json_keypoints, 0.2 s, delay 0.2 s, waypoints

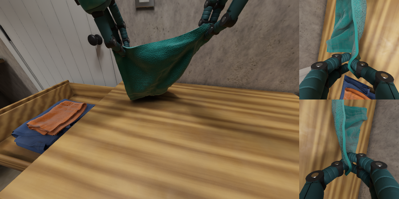R 503 -103 1061, 41 20 -89, 89 12 44, 0, tips 0 -8 145, 12 4 147, -12 3 147. L 491 114 1023, 41 -19 -89, -91 -8 -40, 0, tips 0 10 146, 12 -4 148, -12 -4 148. Base. Head 6 34. Camera 196 9 1060, 82 8 -56, 10 -99 0
{"right": {"points": [453.6, -127.9, 1167.9, 494.0, -104.6, 1056.9, 511.8, -102.2, 1065.7], "thumb": [0.0, -7.9, 145.3], "index": [11.5, 3.7, 147.0], "middle": [-11.5, 3.4, 146.9]}, "left": {"points": [442.0, 137.7, 1129.5, 482.0, 113.7, 1018.5, 500.2, 115.3, 1026.6], "thumb": [0.0, 10.4, 145.9], "index": [11.5, -4.4, 147.5], "middle": [-11.5, -4.3, 147.6]}, "base": [0.0, 0.0, 0.000], "head": [0.101, 0.600]}

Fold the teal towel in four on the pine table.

{"right": {"points": [421.1, -143.9, 1215.4, 465.3, -116.9, 1106.7, 482.9, -115.9, 1116.0], "thumb": [0.0, 19.2, 128.7], "index": [11.5, -18.3, 134.6], "middle": [-11.5, -18.4, 134.5]}, "left": {"points": [421.5, 127.8, 1188.3, 463.1, 102.0, 1078.3, 481.3, 103.1, 1086.8], "thumb": [0.0, -18.5, 128.6], "index": [11.5, 19.2, 133.7], "middle": [-11.5, 19.9, 134.1]}, "base": [0.1, -0.4, 0.000]}
